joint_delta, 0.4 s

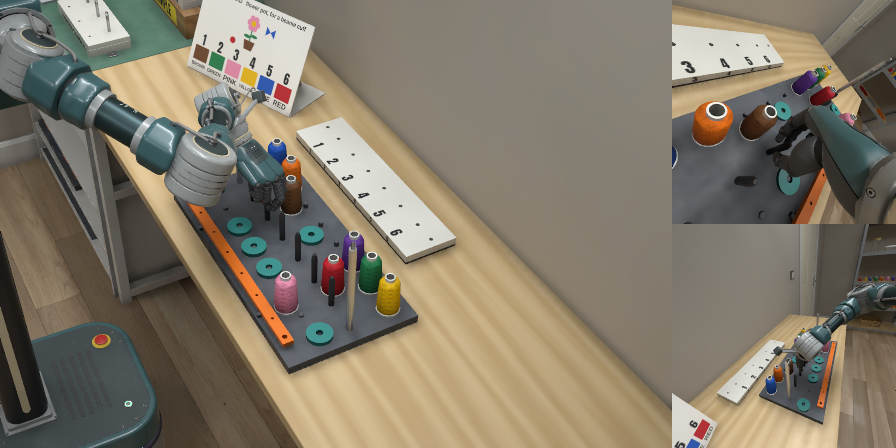R joints 64 54 -94 117 37 -100 131, 451 -241 870, -1 0 -100, 45 -89 -1, 14, tips 15 32 124, 23 61 125, 6 61 125, -10 40 66, -22 39 60. Torso joints 750. Base. Camera -129 -1621 2140, 35 66 -67, 89 -45 2

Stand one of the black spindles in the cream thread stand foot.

R500500500500500500500490t500504500i500494500m500493500r500500500l500500500 B500500500
